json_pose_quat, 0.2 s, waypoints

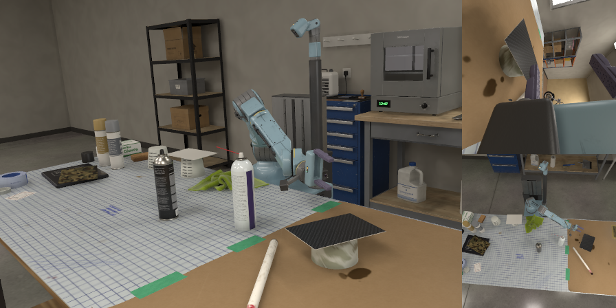R 484 637 142, 34 93 -13, 4 13 99, 72. Base. Camera 1426 1334 521, -63 -74 -23, -75 66 -7
{"arm": {"position": [0.484, 0.637, 0.142], "rotation": [0.117, 0.129, 0.742, 0.648], "gripper": 0.072}, "base": [0.000, 0.000, 0.000]}

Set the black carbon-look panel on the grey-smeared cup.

{"arm": {"position": [0.484, 0.636, 0.156], "rotation": [0.116, 0.129, 0.742, 0.647]}}
